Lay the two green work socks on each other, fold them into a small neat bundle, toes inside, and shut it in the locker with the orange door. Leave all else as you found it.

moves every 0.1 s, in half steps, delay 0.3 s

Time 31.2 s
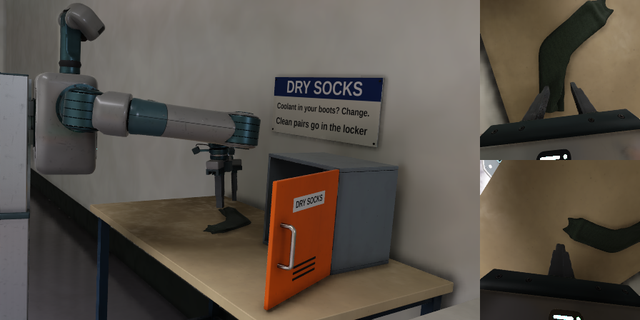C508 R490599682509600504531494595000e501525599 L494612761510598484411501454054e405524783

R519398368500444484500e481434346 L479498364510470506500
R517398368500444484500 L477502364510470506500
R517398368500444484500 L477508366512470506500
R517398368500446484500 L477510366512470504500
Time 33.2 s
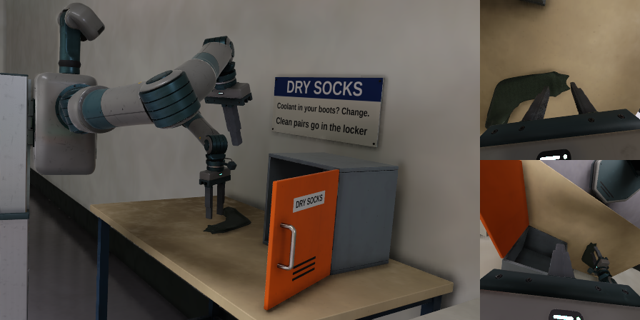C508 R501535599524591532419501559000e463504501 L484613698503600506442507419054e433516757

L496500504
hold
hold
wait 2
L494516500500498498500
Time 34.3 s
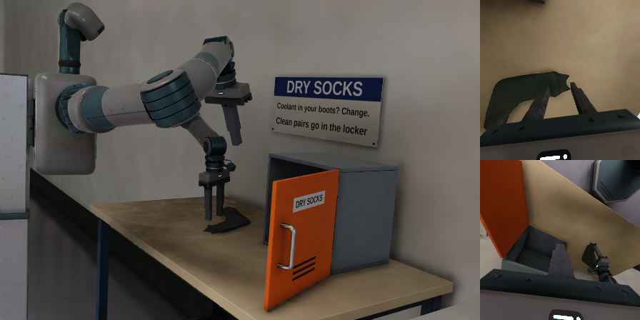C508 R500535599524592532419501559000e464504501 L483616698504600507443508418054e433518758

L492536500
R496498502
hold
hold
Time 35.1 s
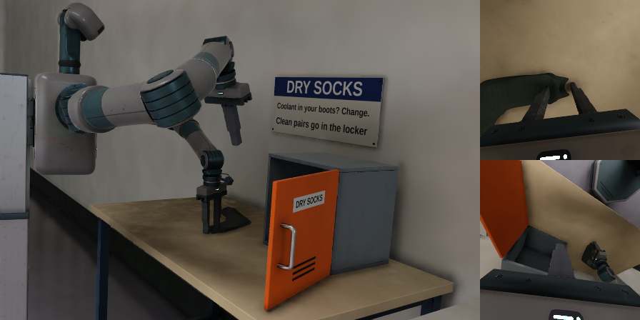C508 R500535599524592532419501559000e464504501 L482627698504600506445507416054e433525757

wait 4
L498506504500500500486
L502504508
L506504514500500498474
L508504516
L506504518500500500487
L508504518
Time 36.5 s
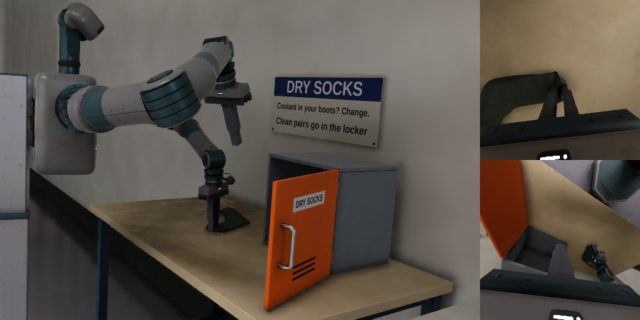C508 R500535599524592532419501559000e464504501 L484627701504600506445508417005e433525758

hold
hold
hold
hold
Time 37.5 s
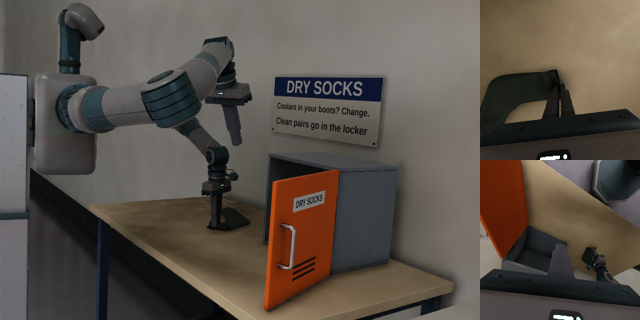C508 R501535599524592532419501559000e464504501 L486623705503600504447505415005e431524760

L522448588480476508500
L524454594480474510500
L526464598478472508500
L526474596478472508500
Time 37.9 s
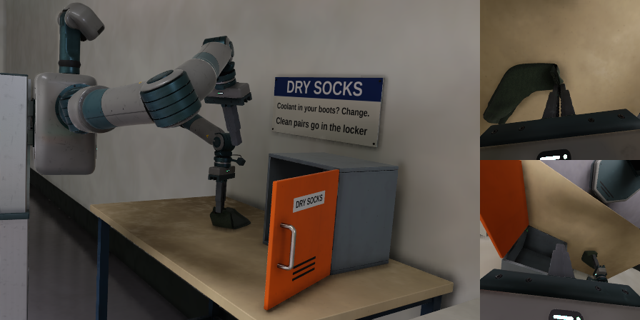C508 R500535599524591532419501559000e464504501 L489612716499600496456496410005e426519767

L526492598478472506500
L526508598478472506500
L526522600476472504500
L524530598476472504500
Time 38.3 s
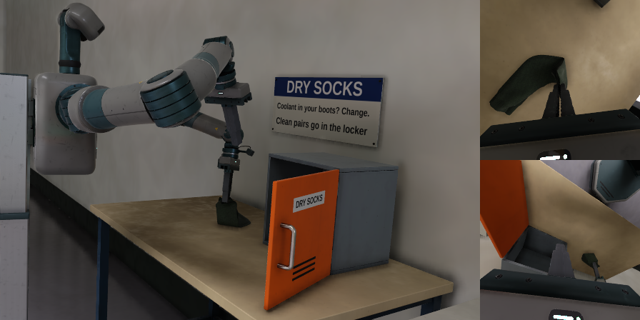C508 R500535599524592532419501559000e464504501 L493606732495598482472482406005e419519773

L522536588480474502500
L518540572484478500500
L514546556488484500500
L510552544490488500500
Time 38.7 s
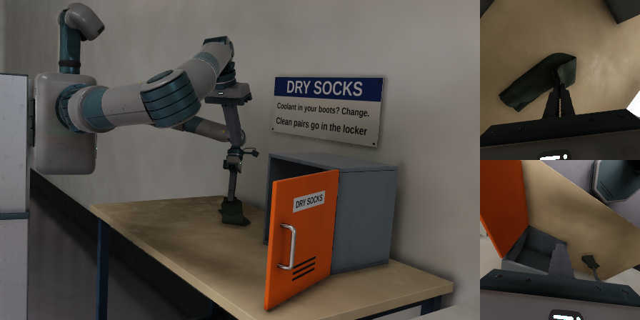C508 R500535599524592532419501559000e464504501 L498610749496595468488467406005e417526774

L508554538492488500500
L508552534494490500530
L504536524496492498500
hold
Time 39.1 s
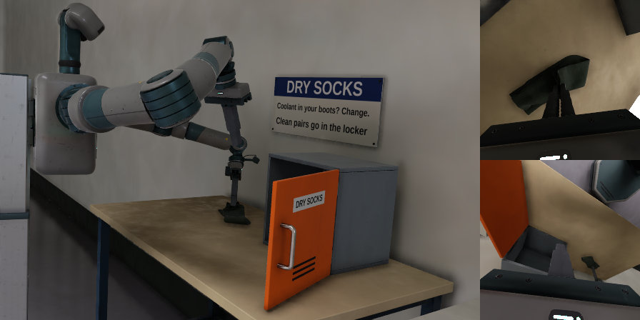C508 R500535599524592532419501559000e464504501 L501618759499591460498460409005e420534770

hold
hold
hold
hold
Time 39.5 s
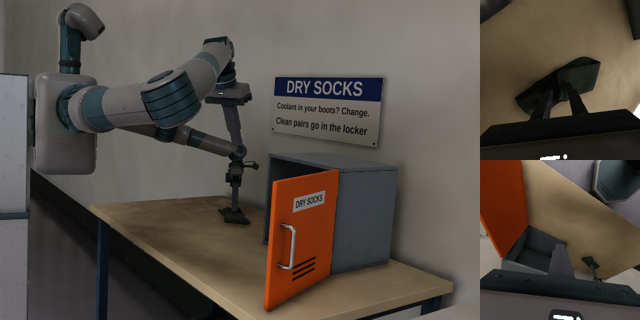C508 R501535599524592532419501559000e464504501 L502624762501590457501457410035e423540766

L498486500
L498468500500500500515
L498442496504500500500
L498428486510504500500
L502436466528508498500
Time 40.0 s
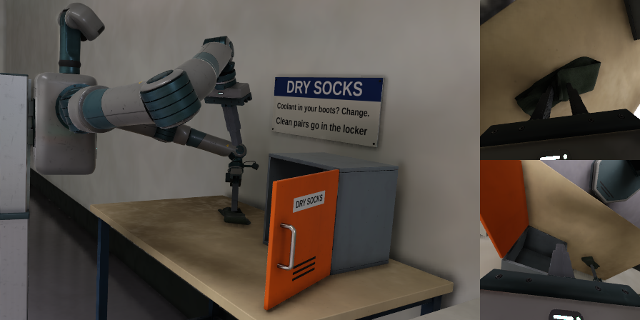C508 R500535599524592532419501559000e464504501 L502624762501590457501457410035e423540766

L506458444544512498500e498426512
L512476424560516496500
L514484410572520496500
L518486408574520494500
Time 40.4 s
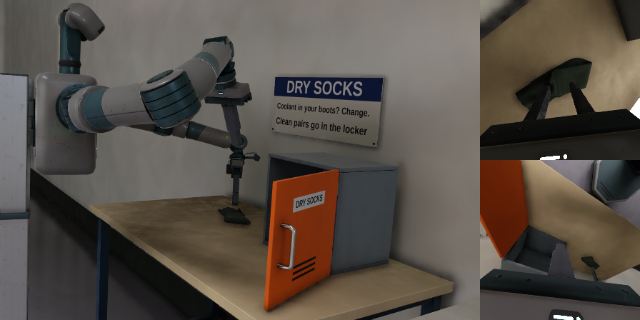C508 R500535599524592532419501559000e464504501 L503614761500593463500463407050e420532771

L514488422562518494500
L508490448544510496500
L502494476
L500496494508502500500
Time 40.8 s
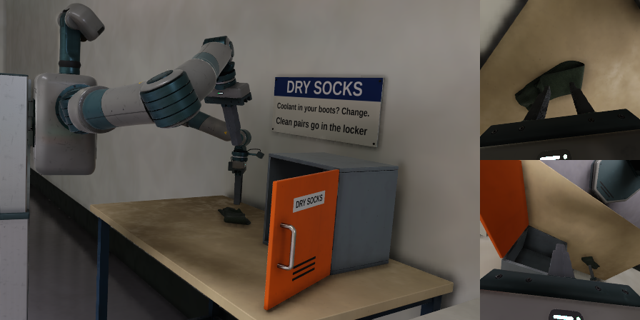C508 R500535599524592532419501559000e464504501 L505610746501600502489502401050e426518767

hold
hold
hold
hold
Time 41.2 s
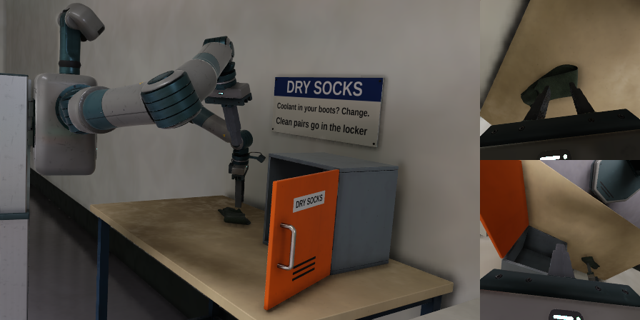C508 R500535599524592532419501559000e464504501 L507609740503598521485521404050e432513759

hold
L496498498
hold
hold
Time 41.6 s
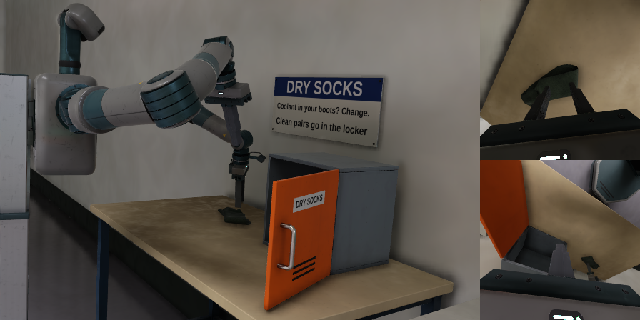C508 R500535599524592532419501559000e464504501 L507609740503598521484521404050e432513759

hold
L502512482500504500500
L508528466500508498500
L510544458500510498500
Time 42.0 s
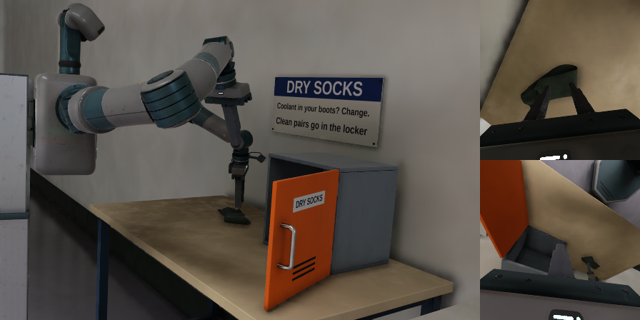C508 R500535599524592532419501559000e464504501 L507609740503598521484521404050e432513759

L508550468500510498500
L504552482
L500554492
L498552500
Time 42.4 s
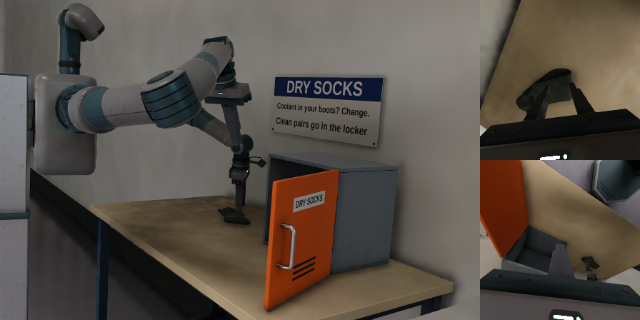C508 R500535599524592532419501559000e464504501 L508614734504598521480521404050e434516757

L496550500
L498532500
L498516500
hold
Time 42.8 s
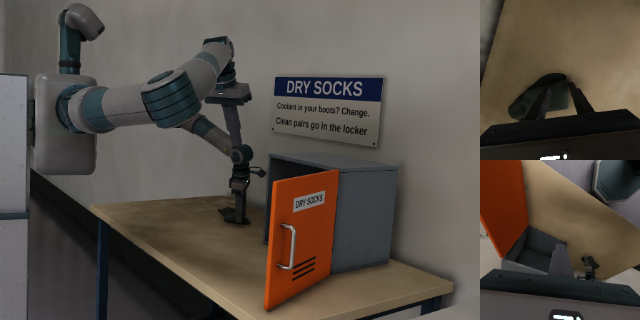C508 R500535599524592532419501559000e464504501 L509624733505598520478521405050e436522754

hold
hold
hold
L498504500
L498504502500500498488
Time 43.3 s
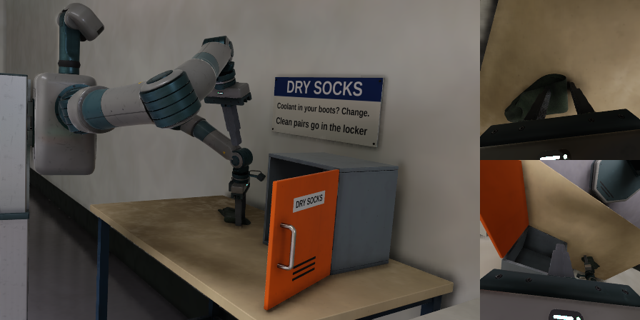C508 R500535599524591532419501559000e464504501 L509626733505598520478521405049e436524753

L500504508
L500502514502500500477
L502500518
L502498518502500500490
L502500518500500498490
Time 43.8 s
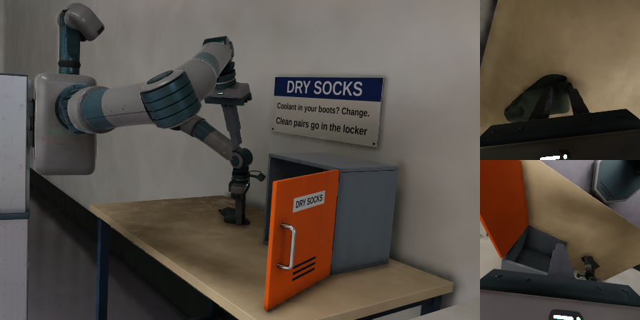C508 R500535599524592532419501559000e464504501 L509626733505598520478520405038e436525754

L500500518500500498492
L500500518500500500492
L500500516
hold
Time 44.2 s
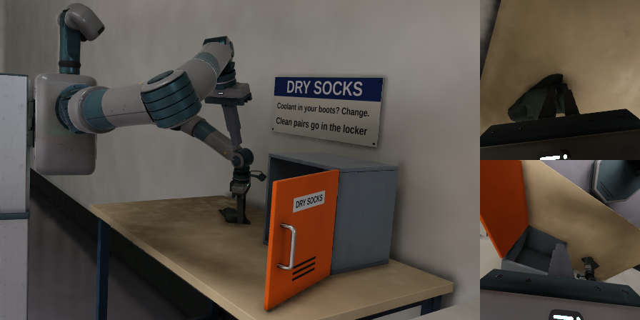C508 R500535599524592532419501559000e464504501 L510626735505598521478521405015e436525754

L498502506
hold
hold
hold
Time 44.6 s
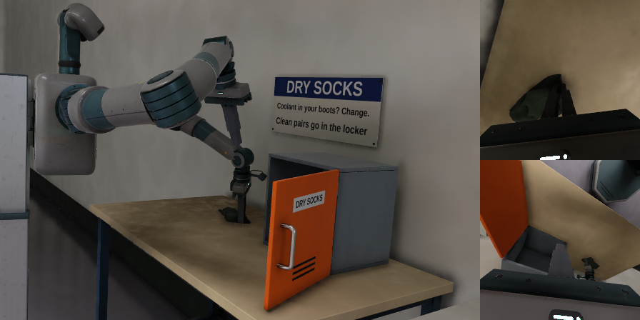C508 R500535599524592532419501559000e464504501 L510626738505598521478521405008e435525754

L496474510494494500500
L492448520490490500500
L492426532486484500500
L488420538484482502500
L484424550476474502500
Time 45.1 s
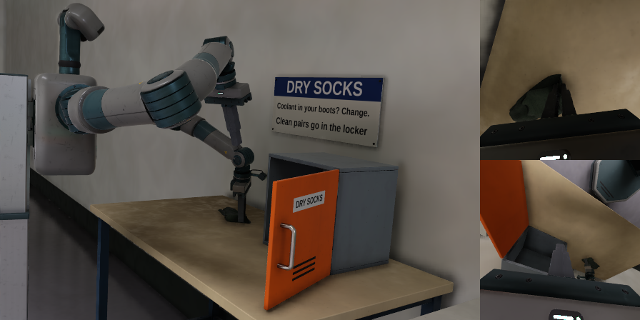C508 R500535599524592532419501559000e464504501 L510625738504598520479520404008e435525754

L484430562470466500500
L480440578464458498500
L480448584462454498500
L478462588460452496500
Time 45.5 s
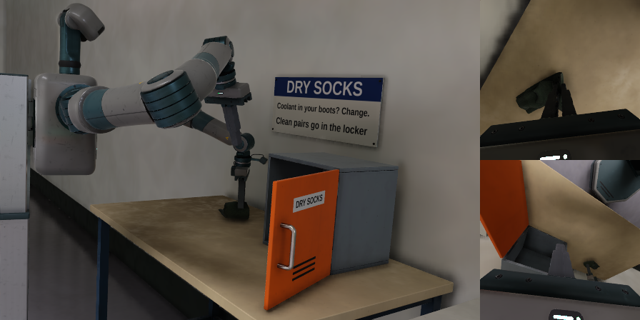C508 R500535599524592532419501559000e464504501 L508612745502600509491509401008e430519761

L478480588460452494500
L478504590460452490500
L478522590460452486500
L478538584464454486500
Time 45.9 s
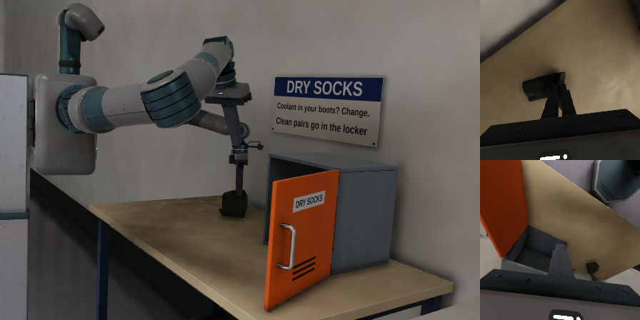C508 R500535599524592532419501559000e464504501 L505604759504599487518487402008e420519772

L482544576468458486500
L486550558476468488500
L488552544482476490500
L490554534488480490500
